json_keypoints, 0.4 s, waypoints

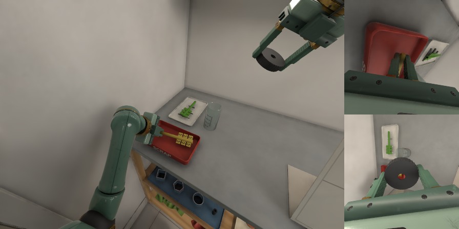R 561 -225 347, 36 27 -89, -17 -92 -35, 69. L 553 93 35, 53 -34 -78, 76 -22 61, 12. Base. Camera 182 7 450, 77 7 -64, 9 -100 0
{"right": {"points": [518.3, -258.0, 453.6, 569.2, -184.1, 362.3, 553.6, -266.1, 330.8]}, "left": {"points": [489.6, 133.4, 128.4, 565.1, 89.0, 44.8, 541.2, 96.1, 25.4]}, "base": [0.0, 0.0, 0.000]}

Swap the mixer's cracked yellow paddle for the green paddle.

{"right": {"points": [518.3, -258.0, 453.7, 568.3, -188.6, 360.7, 554.4, -261.6, 332.7]}, "left": {"points": [489.1, 133.8, 118.5, 560.2, 90.5, 31.5, 545.0, 95.0, 19.1]}}
